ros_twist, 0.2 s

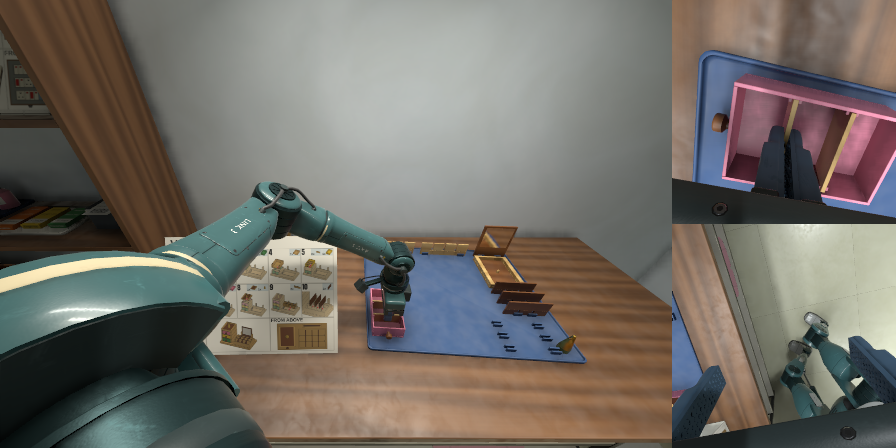R 370 -278 420, -1 -1 -100, -76 -65 1, 110. L 509 216 39, 0 0 -100, 81 59 0, 3. Base. Head 40 34. Camera 97 57 625, 63 53 -56, 64 -77 0

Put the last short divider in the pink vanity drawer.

right_twist: {linear: {x: 0.000, y: 0.000, z: 0.000}, angular: {x: 0.00, y: 0.00, z: 0.00}}
right_gripper: {position: 0.110}
left_twist: {linear: {x: 0.000, y: 0.000, z: -0.003}, angular: {x: 0.00, y: 0.00, z: 0.00}}
left_gripper: {position: 0.000}
cmd_vel: {linear: {x: 0.000, y: 0.000}, angular: {z: 0.00}}
head: {pan: 0.00, tilt: 0.00}
